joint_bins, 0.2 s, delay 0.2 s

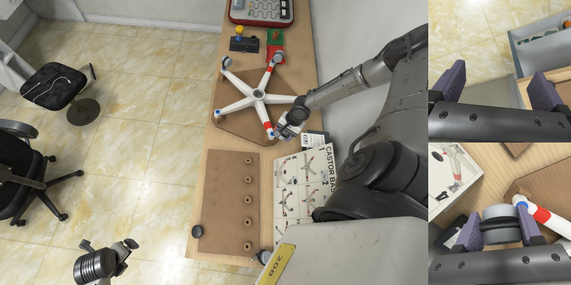R joints 6 86 -71 98 86 -25 -83, 194 -544 168, 0 16 -99, 100 0 0, 51. L joints 7 26 -31 101 26 -94 33, 393 217 167, 0 0 -100, 0 -100 0, 94. Torso joints 627. Base. Head -52 66. Camera 197 -47 953, 25 -32 -91, -79 -62 0

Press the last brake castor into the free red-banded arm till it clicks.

128 128 128 128 128 128 128 113 128 128 128 128 128 128 128 255 128 128 128 128 128 128
